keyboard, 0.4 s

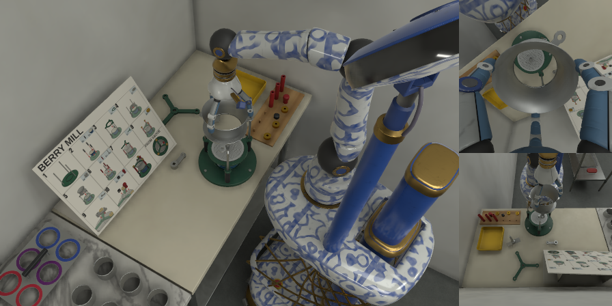R -9 935 807, 0 100 -1, -100 0 1, 130, tips 0 -75 147, 63 36 147, -61 35 148. Base. Camera 1222, 0 82 58, 100 -1 0

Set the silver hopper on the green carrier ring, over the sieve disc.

> d7 w14 q5 x15
